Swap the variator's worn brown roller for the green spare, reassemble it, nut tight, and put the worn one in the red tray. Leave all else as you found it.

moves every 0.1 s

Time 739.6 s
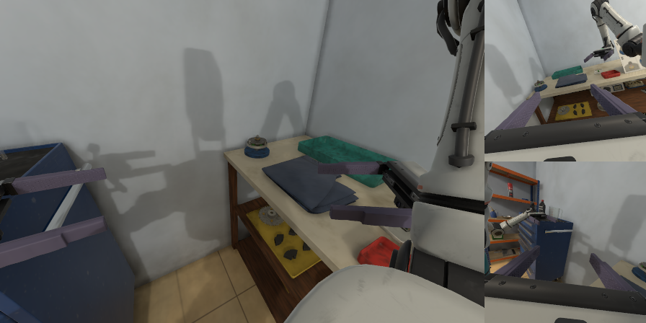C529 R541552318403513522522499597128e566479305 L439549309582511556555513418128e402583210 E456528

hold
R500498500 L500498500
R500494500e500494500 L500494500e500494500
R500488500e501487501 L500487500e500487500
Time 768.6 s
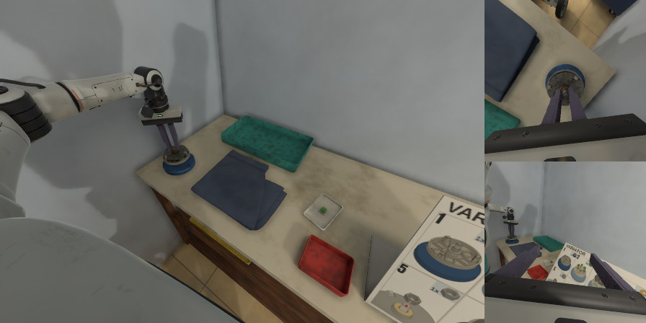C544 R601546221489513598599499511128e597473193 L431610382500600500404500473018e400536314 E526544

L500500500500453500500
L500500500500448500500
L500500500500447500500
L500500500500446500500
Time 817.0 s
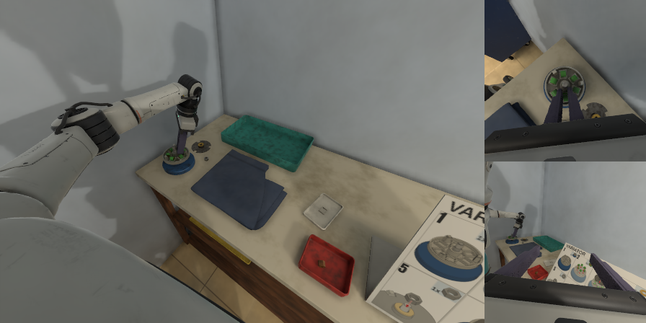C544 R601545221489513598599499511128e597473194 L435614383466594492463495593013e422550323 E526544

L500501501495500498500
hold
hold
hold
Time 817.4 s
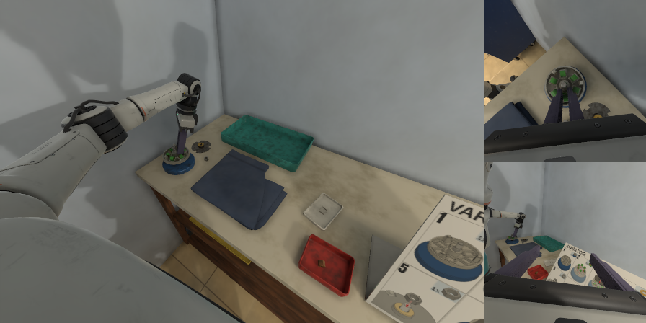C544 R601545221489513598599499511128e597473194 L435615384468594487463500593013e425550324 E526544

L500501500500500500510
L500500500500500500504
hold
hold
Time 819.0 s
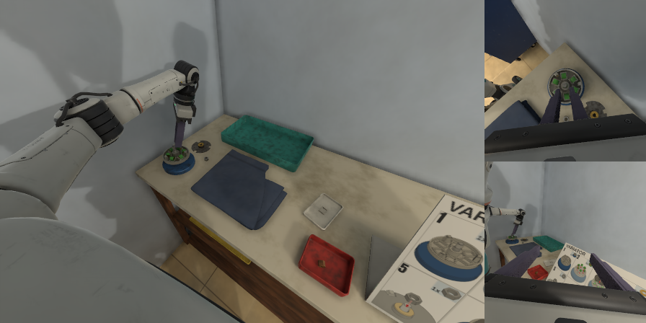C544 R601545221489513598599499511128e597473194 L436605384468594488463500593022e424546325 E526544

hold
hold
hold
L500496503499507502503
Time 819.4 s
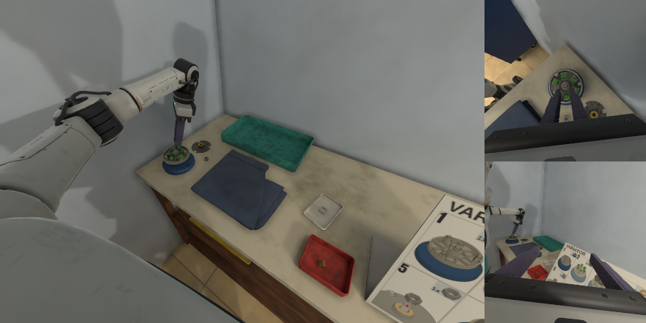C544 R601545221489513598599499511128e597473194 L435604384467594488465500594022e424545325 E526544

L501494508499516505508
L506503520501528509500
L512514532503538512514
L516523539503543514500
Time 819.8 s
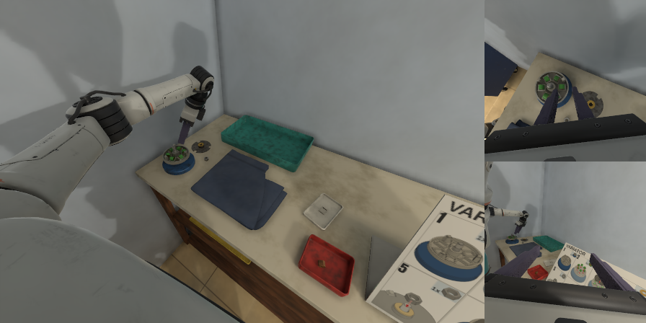C544 R601545221489513598599499511128e597473194 L439607394453588509511496599036e429546326 E526544

L519528542504544514506
L520529542505543513500
L519529539505539512500
L515524527504529508500
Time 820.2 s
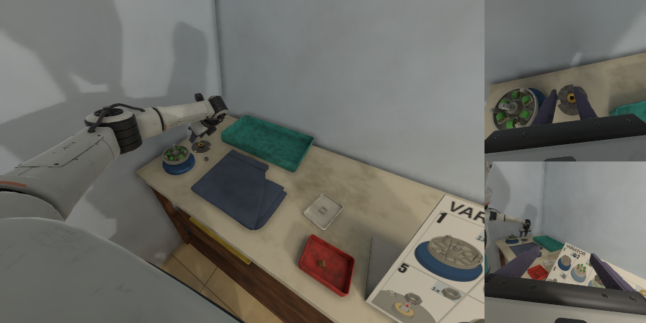C544 R601545221489513598599499511128e597473194 L447619412452576543567500575042e433551326 E526544

L509517514502517504500
L503509505501508502500
L501503502
hold
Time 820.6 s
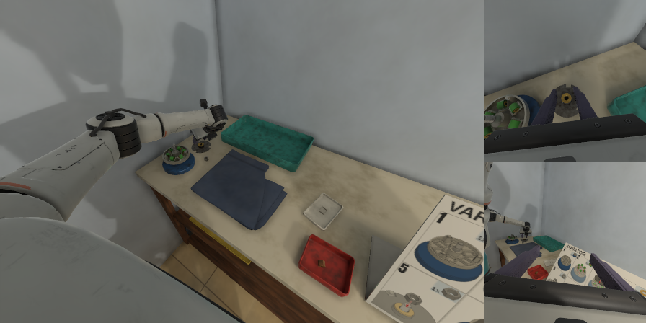C544 R601545221489513598599499511128e597473194 L448623414455574549574501567042e432554325 E526544

hold
hold
L500507500501500499495
L500513500
L499513500500499500500
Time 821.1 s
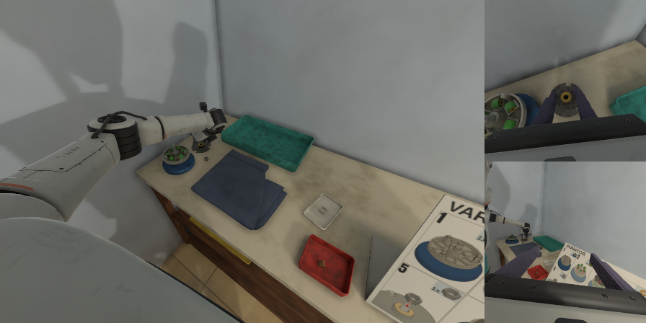C544 R601545221489513598599499511128e597473194 L448626414455574550574500567042e432555325 E526544

L500510500
L500506500
L500503500
hold
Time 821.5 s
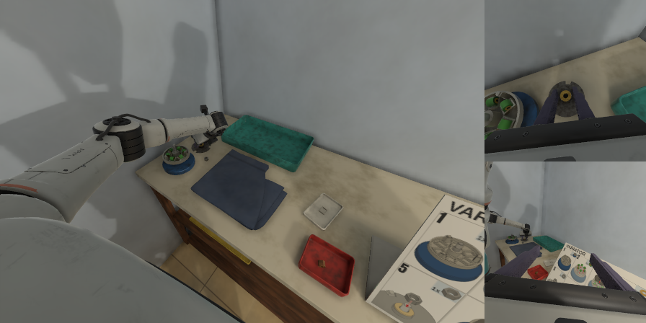C544 R601545221489513598599499511128e597473194 L448629414455574549574500567037e434556325 E526544

hold
L500500500500500500483
hold
hold
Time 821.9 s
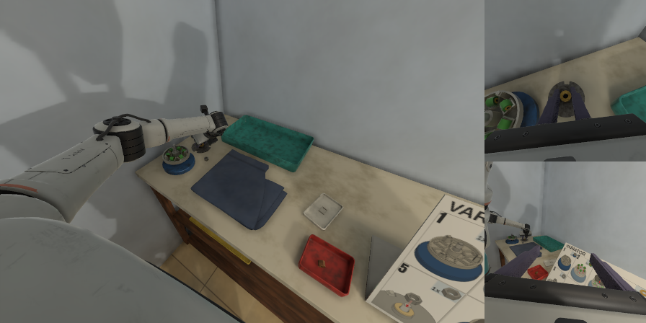C544 R601545221489513598599499511128e597473194 L448629414455574549574500567028e434557325 E526544

hold
hold
L500500500500500500490
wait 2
L500494500
L500485500
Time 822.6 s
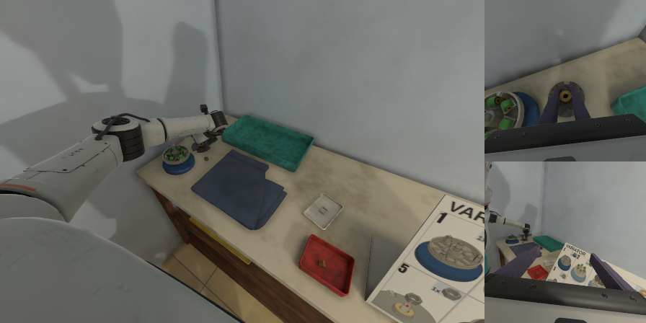C544 R601545221489513598599499511128e597473194 L448627414455574549574500567027e433556325 E526544

L497471497500502500500
L494462491500503500500
L488461481500504500500
L483463472500504500500
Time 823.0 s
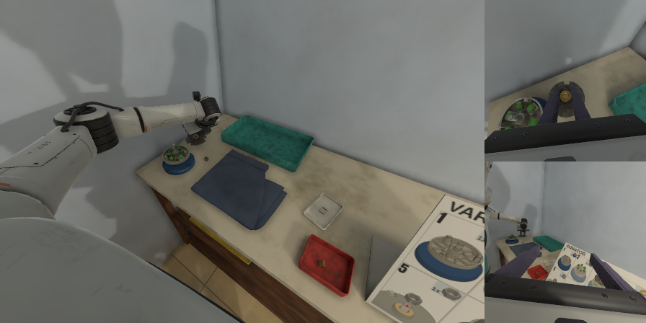C544 R601545221489513598599499512128e597473194 L445611408458574552578500563027e421549323 E526544

L479465467500504500500
L477467465499504500500e457482481
L477469464499504500500e458483477
L478474464500504500500e462488475
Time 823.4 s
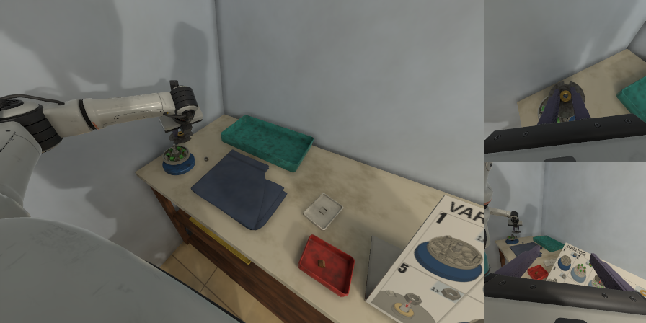C544 R601545221489513598599499512128e597473194 L435597392462574555582499557027e401542314 E526544

L481491469500505501500
L486507477499505501500
L492515488499503500500
L498514497
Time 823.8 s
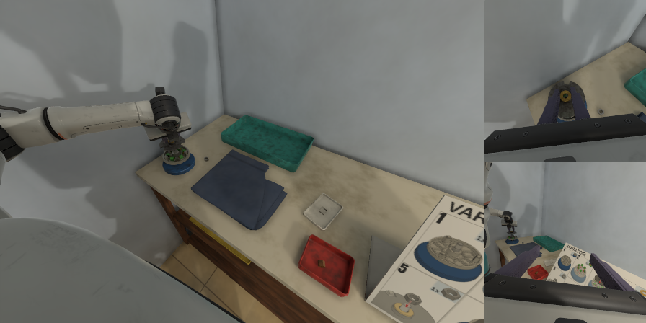C544 R601545221489513598599499512128e597473194 L430601384465574557585500552027e390541306 E526544

L500508500500501500500
hold
hold
hold
hold
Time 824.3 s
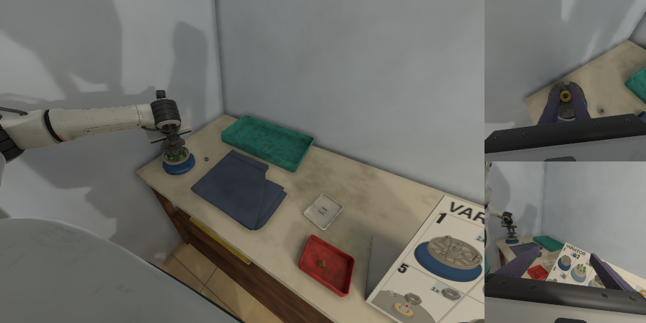C544 R601545221489513598599499511128e597473194 L430602384466574557586500551027e390542306 E526544

L500501500
L500503499
L500504499
L501505500
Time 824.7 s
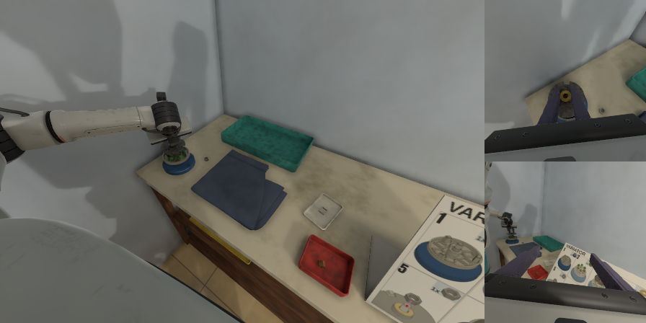C544 R601545221489513598599499511128e597473194 L430603384466574557586500552027e390542305 E526544

L501505500
L500504500
L500504500
L500505500
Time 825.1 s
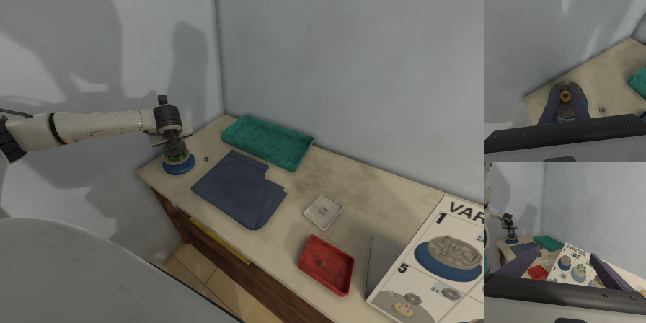C544 R601545221489513598599499511128e597473194 L430606384466574557586500551027e391543306 E526544

L500505500
L500505500
L500504499
L500504499
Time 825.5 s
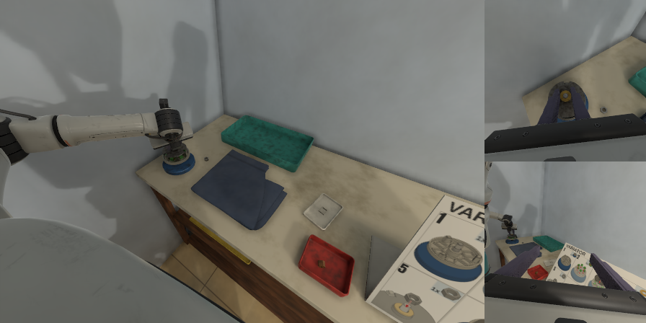C544 R601545221489513598599499511128e597473194 L430608384466574557586500551027e391543306 E526544

L500505500
L500505500
L500505500
L500505500
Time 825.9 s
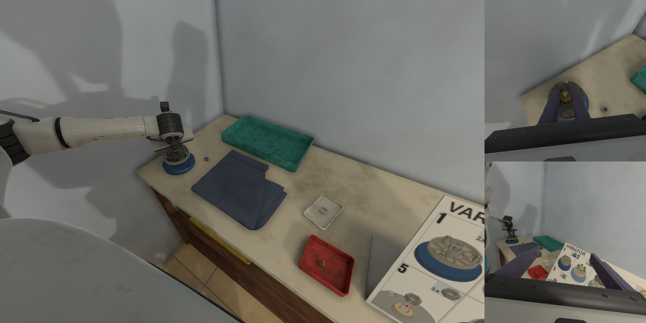C544 R601545221489513598599499511128e597473194 L430611384466574557586500551027e391544306 E526544

L500503500
hold
hold
L500501499500500500515
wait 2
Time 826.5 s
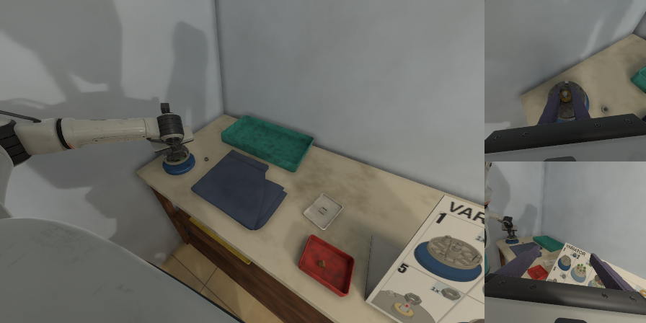C544 R601545221489513598599499511128e597473194 L430611384466574558586500551036e391544306 E526544

L500500500
hold
hold
L500496500
L500488500
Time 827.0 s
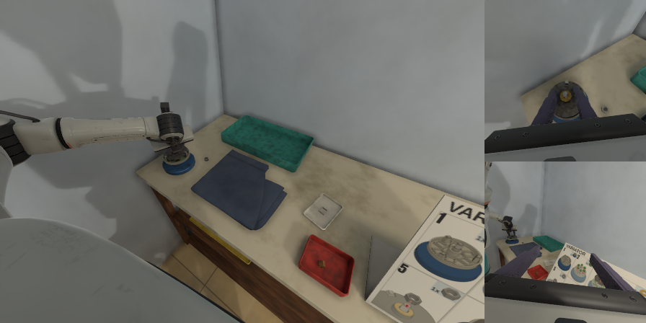C544 R601545221489513598599499511128e597473194 L430610384466574557586500551042e391544306 E526544

L502479500497495497500
L505472499490487492500
L517482501486480487494
L534506505484476483500e538498529
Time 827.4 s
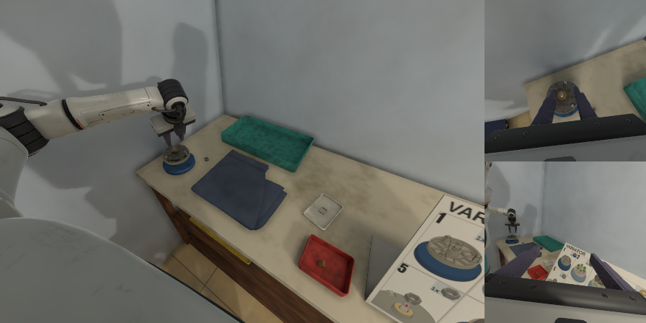C544 R601545221489513598599499511128e597473194 L436602385468587537571497570042e396542311 E526544

L543523508484475481500
L544528509486476481500
L541532508488477481500
L537535507489477481500
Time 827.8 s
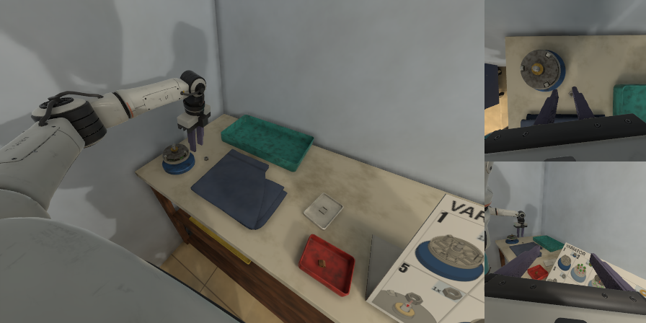C544 R601545221489513598599499511128e596473194 L455614388487599507540499592036e417545322 E526544

L526532505492481485500
L511525503497489490500
L502516501500495495500
L499507501500498498500
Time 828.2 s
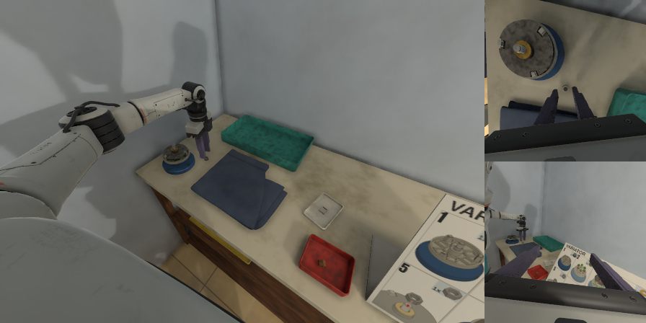C544 R601545221489513598599499511128e597473194 L460624389500600500525500597036e424550324 E526544

hold
hold
hold
hold
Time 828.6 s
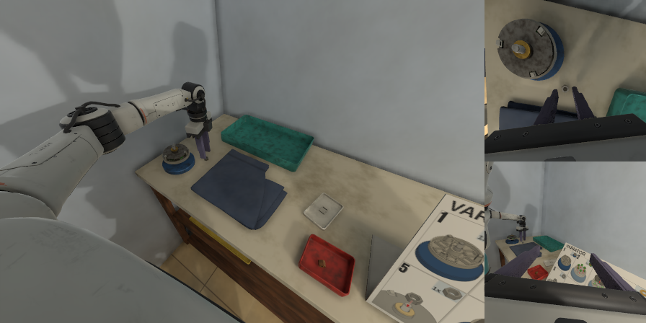C544 R601545221489513598599499511128e596473194 L460624389500600500525500597036e424550324 E526544

hold
L499508500500500500492
L498515500
L499515500
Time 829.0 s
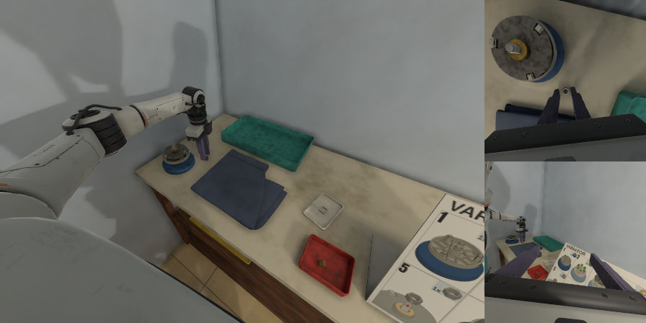C544 R601545221489513598599499511128e596473194 L460628389500600499525501597028e424552324 E526544

L500512500
L500507500
L500503500
hold
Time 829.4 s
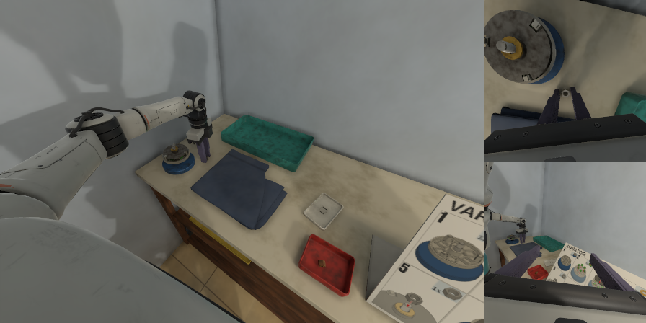C544 R601545221489513598599499511128e596473194 L460631389500600500525500597028e424553324 E526544

hold
L500500500501500500479
hold
hold
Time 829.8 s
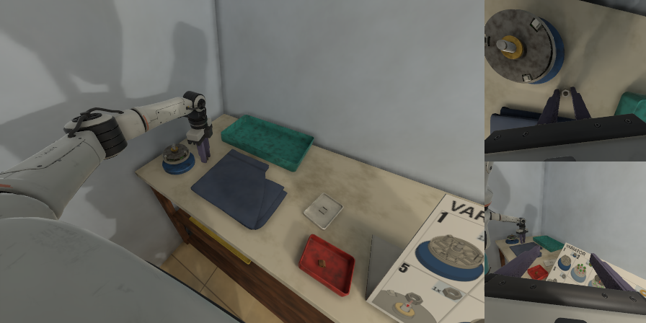C544 R601545221489513598599499511128e596473194 L460631389500600500525500597028e424553323 E526544

hold
hold
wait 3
L500492500
L499483500500499500500
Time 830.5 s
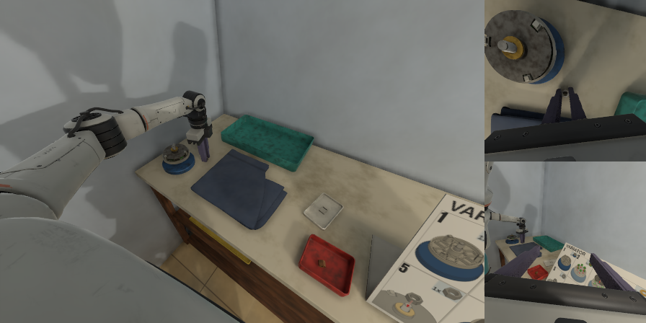C544 R601545221489513598599499511128e596473194 L460630389500600500525500597018e423553323 E526544

L493472499500491500500
L487464496499483500500
L476463494499480500500
L468467492499479500500
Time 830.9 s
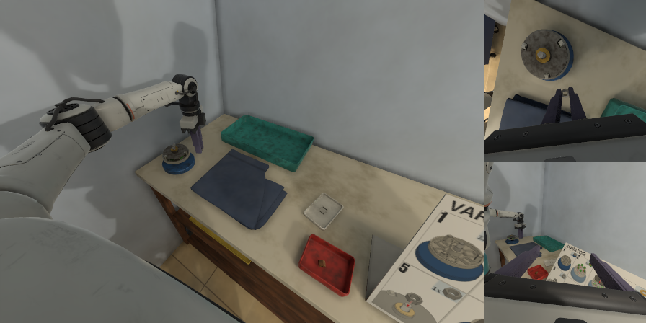C544 R601545221489513598599499511128e596473194 L453615388500600501504499600018e416547322 E526544

L463469491499478500500
L462471490499478500500
L463477490500477500500
L466485491500477500500
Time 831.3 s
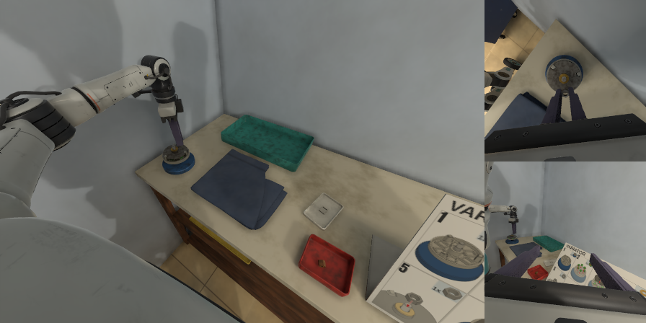C544 R601545221489513598599499511128e596473194 L437603383500600501469499595018e403542316 E526544

L479499495499484500500
L494510499499492500500
L500510500
L500503500500499501500
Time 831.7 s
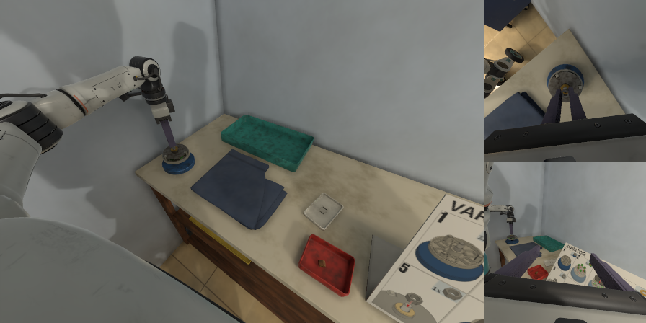C544 R601545221489513598599499511128e596473194 L431604382500600500454500589018e400543314 E526544

L500500500
hold
hold
L500501500
